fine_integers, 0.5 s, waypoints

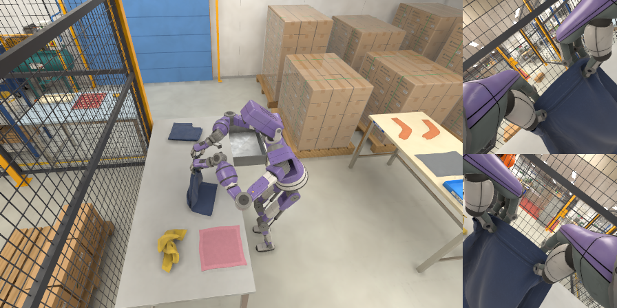R 566 -41 1118, 33 9 -94, 91 25 34, 0, tips 17 47 121, 24 58 125, 4 55 124, -13 52 122. L 564 75 1117, 33 -8 -94, -91 23 -34, 0, tips 17 -46 121, 22 -60 126, 3 -56 124, -13 -53 122. Base. Camera 433 1176 2262, -7 -73 -68, -100 8 1
56637,-4115,111762,17552,23125,3974,0,1691,4679,12130,2445,5772,12539,399,5494,12440,-1278,5166,12205,56407,7549,111665,-17798,22902,-3924,0,1742,-4633,12107,2206,-6014,12569,333,-5613,12401,-1288,-5303,12167,0,0,0

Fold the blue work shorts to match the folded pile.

57976,-4167,111816,17550,23123,3980,0,1876,6844,10970,2019,3930,11721,460,4687,12029,-1275,5211,12189,57737,7538,111728,-17797,22901,-3932,0,1873,-6661,11013,2000,-4009,11725,407,-4929,12059,-1287,-5289,12161,-1117,0,0
